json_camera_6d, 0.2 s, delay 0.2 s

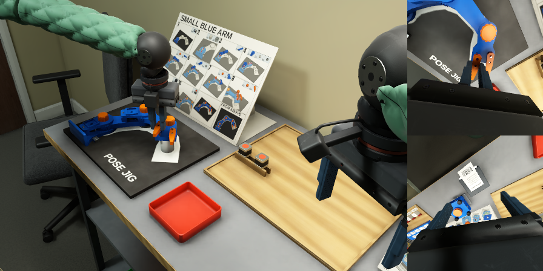R 193 109 477, -1 82 58, -42 -53 74, 110. L -121 -29 1000, 0 82 58, 98 12 -16, 15. Base. Camera 663, 1 -81 -58
{"right": {"position": [0.193, 0.109, 0.477], "rotation": [-0.909, 0.236, -0.343, -0.416, -0.528, 0.740], "gripper": 0.110}, "left": {"position": [-0.121, -0.029, 1.000], "rotation": [0.198, -0.564, 0.802, 0.980, 0.117, -0.160], "gripper": 0.015}, "base": [0.000, 0.000, 0.000]}

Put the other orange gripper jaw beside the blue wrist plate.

{"right": {"position": [0.193, 0.109, 0.477], "rotation": [-0.909, 0.236, -0.343, -0.416, -0.528, 0.740], "gripper": 0.110}, "left": {"position": [-0.121, -0.023, 1.005], "rotation": [0.189, -0.565, 0.803, 0.982, 0.113, -0.152], "gripper": 0.000}, "base": [0.000, 0.000, 0.000]}
